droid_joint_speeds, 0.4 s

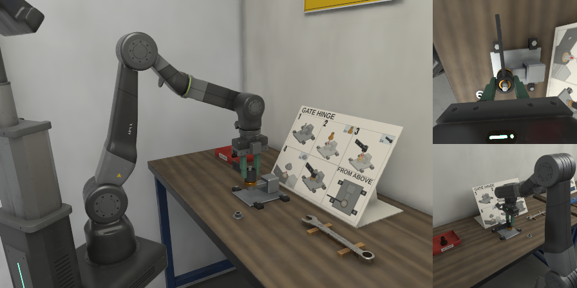R joints 36 25 86 1 69 88, 394 -318 92, 1 2 -100, 83 -56 0, 36. Torso joints 355. Base. Camera -560 -762 507, 82 49 -29, 50 -87 -5

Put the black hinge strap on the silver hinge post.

[0.00, 0.02, 0.02, -0.01, -0.03, 0.00, 0.51, 0.000, 0.000, 0.000, 0.000]
